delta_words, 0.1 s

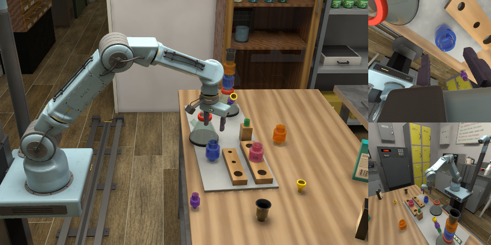R 99 716 1245, -1 100 0, 82 1 -57, 54. Base. Camera 869, 1 50 87, 100 -2 0

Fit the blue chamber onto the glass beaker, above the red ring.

R right 2 down 24 near 16 cw 2 close 1 B500500500
